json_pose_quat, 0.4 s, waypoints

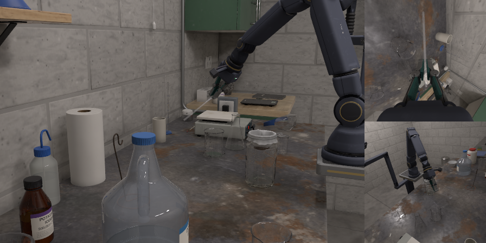R 558 -238 253, 54 -29 -79, 76 -22 61, 5. Camera 199 1051 453, 34 -91 -22, -94 -35 0
{"arm": {"position": [0.558, -0.238, 0.253], "rotation": [0.292, 0.768, 0.551, 0.145], "gripper": 0.005}}

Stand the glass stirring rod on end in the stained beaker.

{"arm": {"position": [0.518, -0.290, 0.265], "rotation": [0.324, 0.743, 0.586, 0.002], "gripper": 0.000}}
